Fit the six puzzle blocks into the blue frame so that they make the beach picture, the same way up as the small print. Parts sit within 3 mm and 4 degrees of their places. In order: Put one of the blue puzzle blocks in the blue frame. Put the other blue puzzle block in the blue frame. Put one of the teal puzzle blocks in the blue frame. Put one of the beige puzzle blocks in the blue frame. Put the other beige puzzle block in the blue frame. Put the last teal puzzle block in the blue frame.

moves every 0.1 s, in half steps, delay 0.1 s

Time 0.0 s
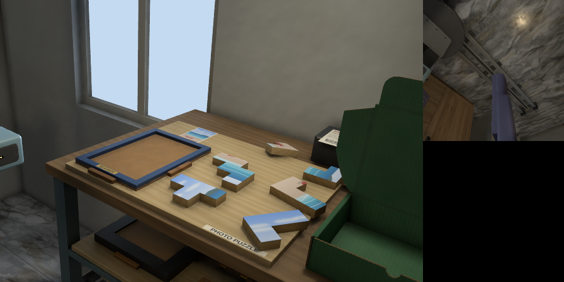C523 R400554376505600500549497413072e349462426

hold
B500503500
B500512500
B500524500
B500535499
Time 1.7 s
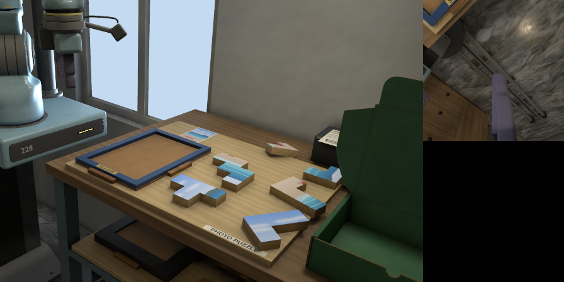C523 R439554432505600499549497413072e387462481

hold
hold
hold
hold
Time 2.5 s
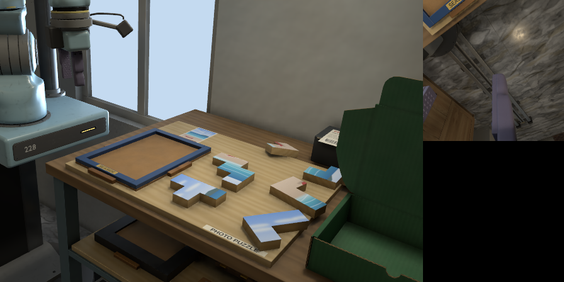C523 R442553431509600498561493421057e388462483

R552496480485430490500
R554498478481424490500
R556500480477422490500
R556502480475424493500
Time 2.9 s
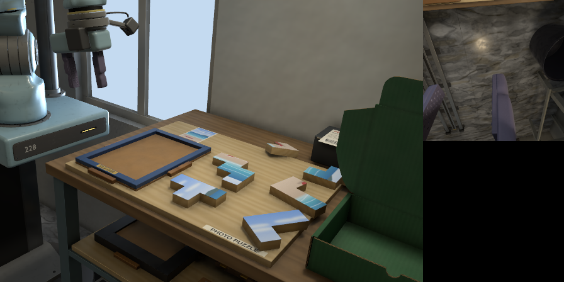C523 R454553427519598493592480466054e390464478

R556504478476424499500e510518461
R554508478474424505500e515522456
R554510478473424509500e521522457
R556512480471424509500
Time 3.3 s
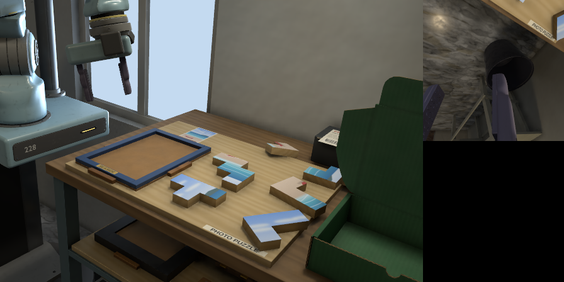C523 R466554422524596487594480526054e392467470

R554514480473424509500
R554516478473424511500
R554518478471426513500
R554520480471426513500
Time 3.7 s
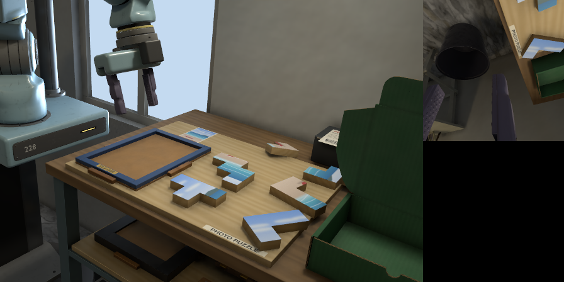C523 R478557418526595481564498577054e398473461

R552522480471426515500
R552522478471426515500
R556524480470426517500
R556528478470426519500e537542470
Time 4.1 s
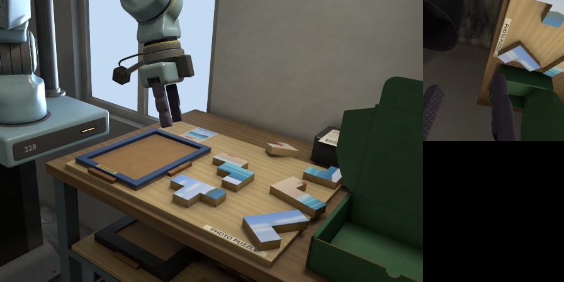C523 R490562413527593475512522597054e406480454

R554530480470428519500e537544470
R552530478470428519500
R554530480470428521500
R554534478468428524500
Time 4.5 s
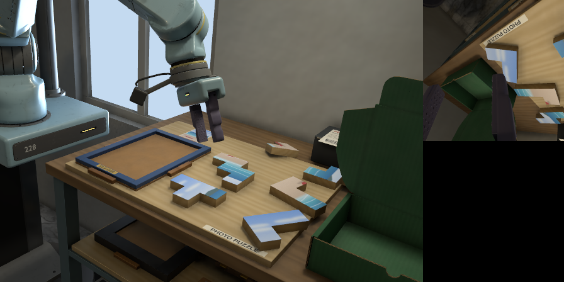C523 R502568408528591469456541580054e415490448

R554538478469428528500
R554540480469428530500
R554542478469430534500
R550542478472432537500
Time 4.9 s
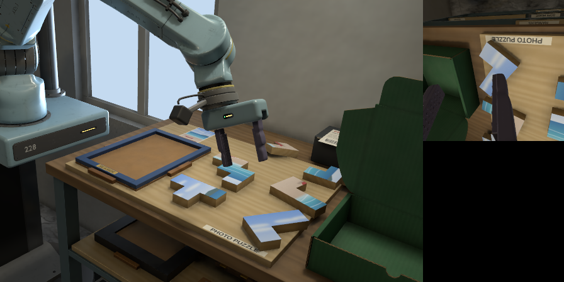C523 R514577404527589463415540534054e425501445

R548542481476436539500
R544546481478442539500
R536544484481450532500
R531542489487460528500
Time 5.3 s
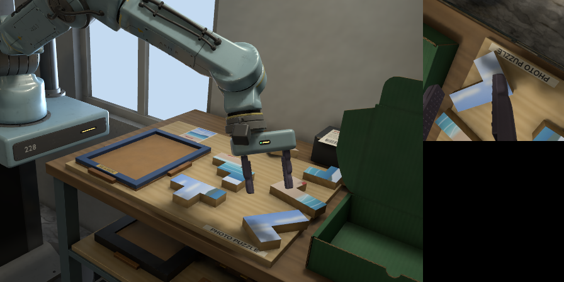C523 R524586400519589458402514485054e439515446

R521538492490472519500
R513536495493482511500
R504520498496492504500
R500506500500498502500
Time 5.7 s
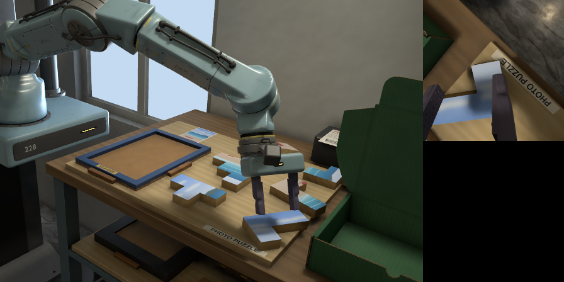C523 R528594398516588456406500467054e446526447

R500500500
hold
R500504500
R492518503e491504489
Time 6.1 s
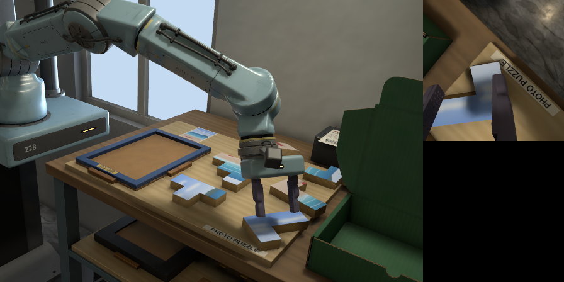C523 R528595398516588456406500466054e447527447

R484538504
R486546500500502498500
R494544501
R498534502
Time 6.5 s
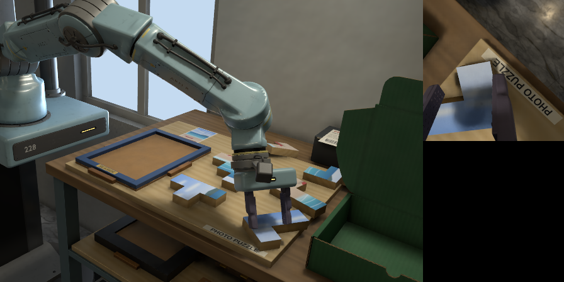C523 R526602398516588456406501467054e445528445

R502520502500500500460
R504508502500500500460
R502504500500500500460
R500502500500500500460
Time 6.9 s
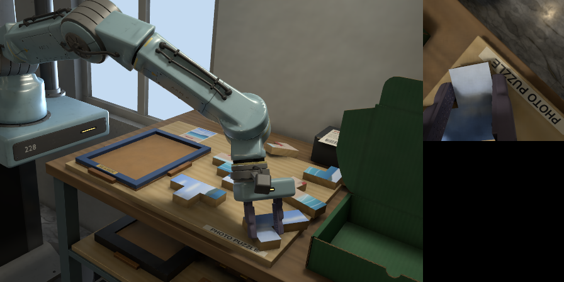C523 R526606398516588456406501467039e446531445

R500500500
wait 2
R502492500
R502480500
R500464500
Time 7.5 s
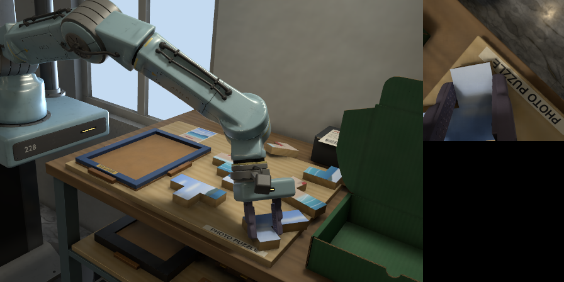C523 R526606398516588456406500467038e446531445

R496456502
R488462517500504500500
R476476539500510500500
R461484563500516500500
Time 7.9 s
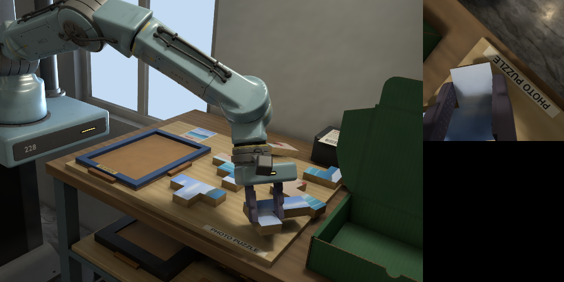C523 R525598400516588456405501468038e445525446

R448488580500520500500e481430524
R438490595500526502500e479428532
R431492604502528502500
R429494608500528500500
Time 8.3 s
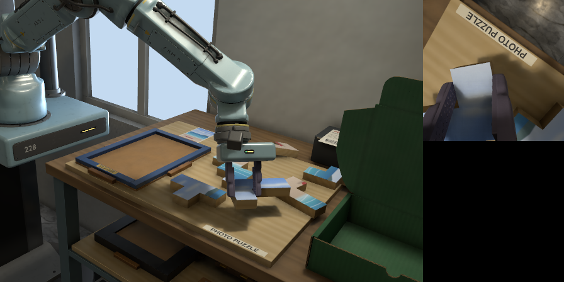C523 R515595416509588453402501482038e440510452

R427496609500530500500
R430498610500530502500
R429500608500528502500e493460543
R432500610500528500500e494466539
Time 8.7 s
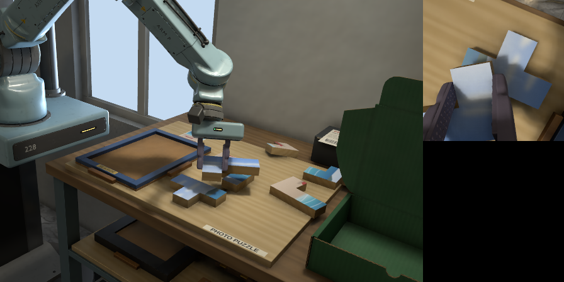C523 R499594440499588453400501503038e438496463

R431500608502528500500
R430502612502530502500
R430504612500530502500
R432504610500528502500
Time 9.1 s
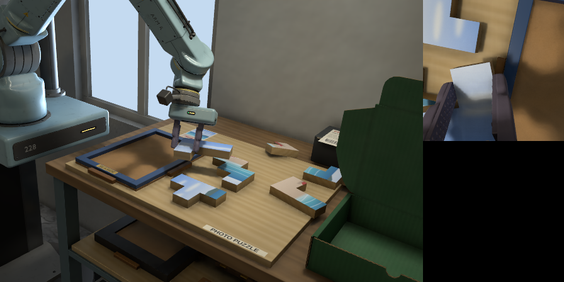C523 R484595464489588454403501524038e437489472

R433506608500528500500e506490536
R435508606500528500500e511496531
R440510597502524502500
R449512582502520502500
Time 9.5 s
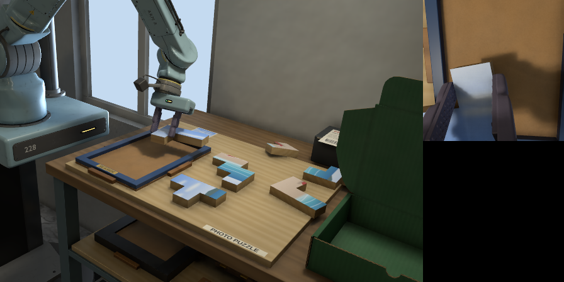C523 R469596487480588457410501544038e439486481

R459514567500518500500
R473516545500512500500
R483516528502508500500
R493510513
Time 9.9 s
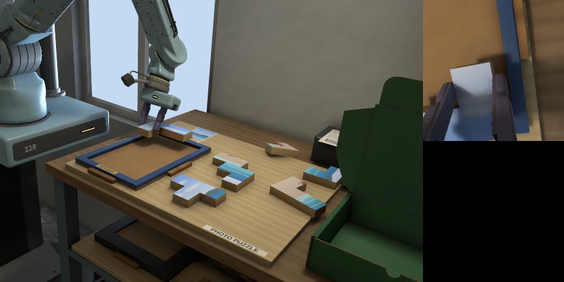C523 R460599501475588460416501555038e442487486

hold
R500500502
hold
hold
R500502500
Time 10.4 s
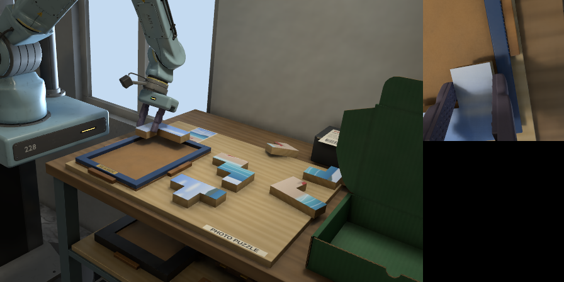C523 R459600503474589461417500556038e443488486

R500504500
R500508502498498500500
R500510502
R500510500500500500500
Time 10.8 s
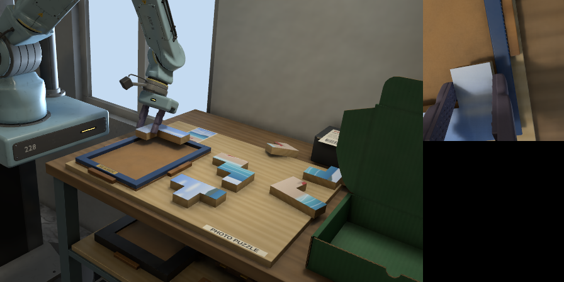C523 R459602503474588461417500556038e444489487

R500510498
R500512498
R500512500
R500510500
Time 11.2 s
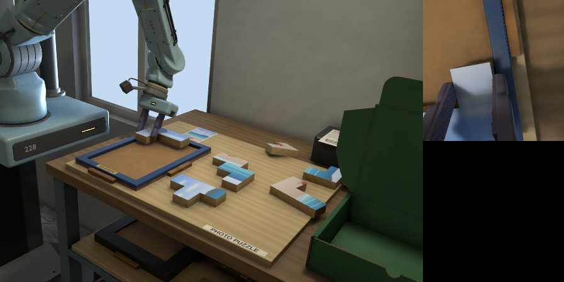C523 R459604503474588461417500556038e446491487

R500508502
hold
hold
hold
R500500500500500500510
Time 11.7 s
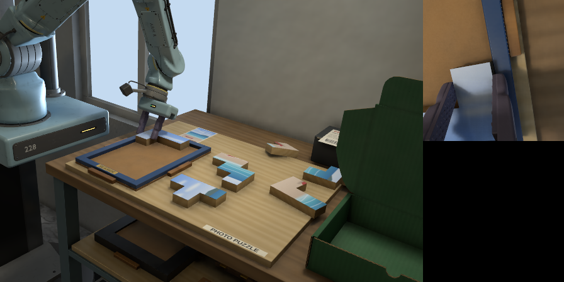C523 R459605503474588461417500556038e447492487

R500500500500500500507
hold
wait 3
R498498500
R498494500
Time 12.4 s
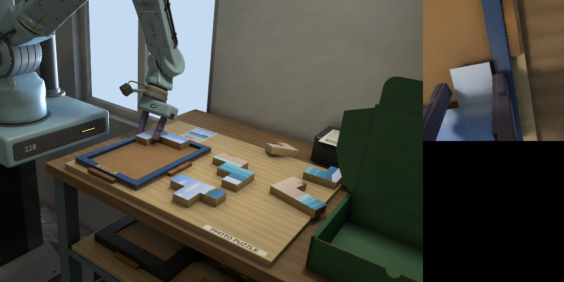C523 R459605503474588461417500556045e447492487

R498488500
R500484500500500500509
R500476500
R504468498502498500500
